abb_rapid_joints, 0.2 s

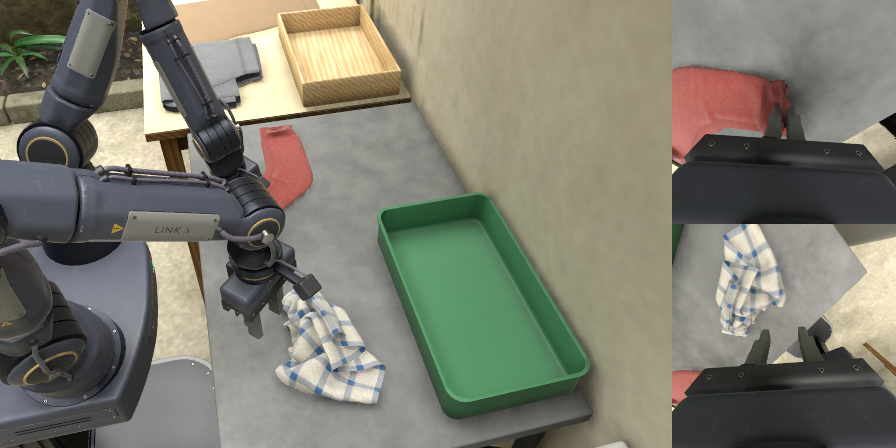R joints -24 10 -16 116 -20 59 63, 369 -207 993, 0 0 -100, -70 -71 0, 40. L joints -8 33 0 129 -66 30 15, 368 178 835, 14 10 -99, -80 -58 -17, 7. Torso joints 504. Base. Camera 357 -705 1714, 16 67 -73, 97 -23 0
T_ROB_R: MoveAbsJ [-23.9,10.0,-16.3,115.5,-19.8,59.1,63.4], vmax, fine, tool0;
T_ROB_R: g_MoveTo 39.8;
T_ROB_L: MoveAbsJ [-8.3,33.4,0.5,129.0,-65.8,29.6,15.0], vmax, fine, tool0;
T_ROB_L: g_MoveTo 6.6;
Set_torso [504.2];
Set_base [0.0,0.0,0.0];

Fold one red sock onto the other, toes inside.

T_ROB_R: MoveAbsJ [-23.9,10.0,-16.3,115.4,-19.8,59.2,63.4], vmax, fine, tool0;
T_ROB_L: MoveAbsJ [-10.4,34.1,-1.7,129.5,-70.0,28.6,19.5], vmax, fine, tool0;
T_ROB_L: g_MoveTo 7.3;
